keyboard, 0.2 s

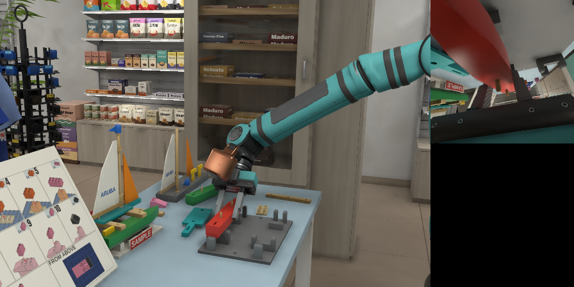R 34 439 1160, -24 71 -66, 94 0 -34, 35. Base. Camera 1258, 0 21 98, 100 -1 0

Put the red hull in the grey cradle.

> f5 x34
